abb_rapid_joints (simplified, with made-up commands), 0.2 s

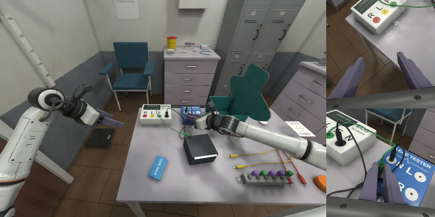R joints 28 61 -49 103 -155 27 43, 603 -301 63, 82 22 -53, 26 -97 0, 12. L joints 45 20 -26 94 -126 91 -18, 580 91 153, 34 -48 -81, -82 -57 0, 70. Torso joints 374. Base. Camera 152 -22 553, 74 -20 -65, -26 -96 0
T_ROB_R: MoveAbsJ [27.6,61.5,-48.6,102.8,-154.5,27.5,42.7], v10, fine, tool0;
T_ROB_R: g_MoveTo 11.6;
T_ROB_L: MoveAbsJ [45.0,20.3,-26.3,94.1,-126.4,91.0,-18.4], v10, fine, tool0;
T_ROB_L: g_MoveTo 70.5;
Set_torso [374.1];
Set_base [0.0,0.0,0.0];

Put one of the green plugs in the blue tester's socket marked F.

T_ROB_R: MoveAbsJ [27.9,61.6,-48.7,103.0,-154.2,27.8,42.6], v10, fine, tool0;
T_ROB_R: g_MoveTo 23.6;
Set_base [0.0,-0.2,0.0];
